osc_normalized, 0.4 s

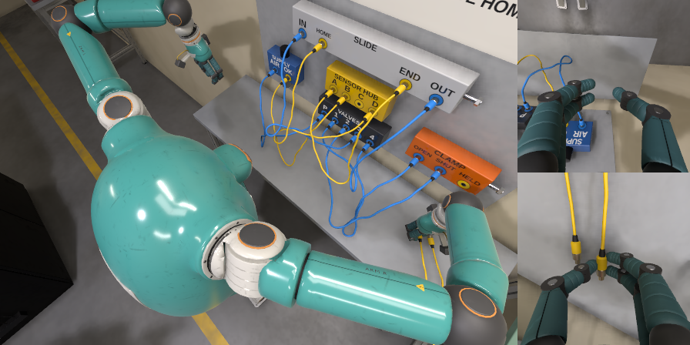R 449 -441 809, 1 5 -100, -77 64 3, 10, tips 0 -17 145, 12 12 146, -12 9 147. L 341 328 1058, 13 0 -99, 0 100 0, 25, tips 0 22 145, 12 -20 146, -12 -21 146. Base. Camera 11 -368 1675, 26 44 -86, 72 -68 -13

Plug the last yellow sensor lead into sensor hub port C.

[0.000, 0.000, 0.000, 0.000, 0.000, 0.000, 1.00, 0.000, 0.000, 0.000, 0.000, 0.000, 0.000, 0.000, 0.000, 0.000, 0.000, 0.000, 0.000, 0.000, 0.000, 0.000, 0.61, 0.000, 0.000, 0.000, 0.000, 0.000, 0.000, 0.000, 0.000, 0.000, 0.000, 0.000, 0.000]
